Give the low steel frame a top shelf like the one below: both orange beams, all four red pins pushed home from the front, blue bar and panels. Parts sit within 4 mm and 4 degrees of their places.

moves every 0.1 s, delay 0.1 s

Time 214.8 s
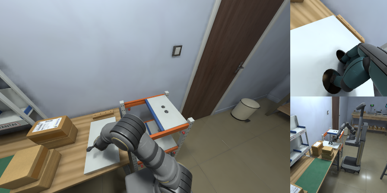C539 R426672340488599506471491595000t514533591i516544592m505537561e488568292

Rt504519486i505481485m500500498
R500500500t504521484i505481483m500500498
R501492500m500500497
R501481500
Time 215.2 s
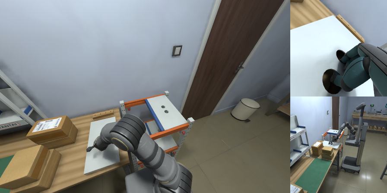C539 R426672340488599506471490595000t515534590i516542591m505537560e488568292

R501472500499500501500
R501470500t504521484m500500497
R501477500
hold
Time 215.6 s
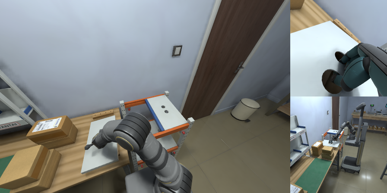C539 R426665340487599505471491595000t515534590i516542591m505538557e491564291

Ri505482484m500500498
Rm500500498
Rm500500498
Rt503520485i504483485m500500498
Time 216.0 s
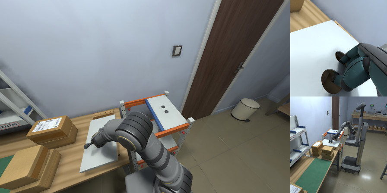C539 R426663340488599505471491595000t515535591i516542591m505538554e493563290

Rt503519486
R501498500
Ri504483486
hold
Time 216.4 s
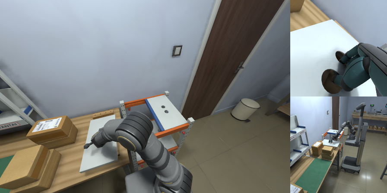C539 R426663340488599505471491595000t515535591i516542591m505538553e493563290

R501498500
Rt503518487i504484487m500500501
hold
hold
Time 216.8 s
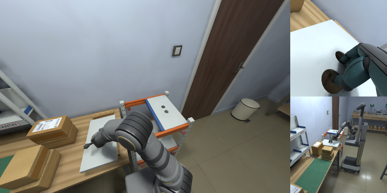C539 R426663340488599505471491595000t515535591i516542591m505538553e493563290

R501492503
R500484506i504485487
R501474513500499502500
R501466519
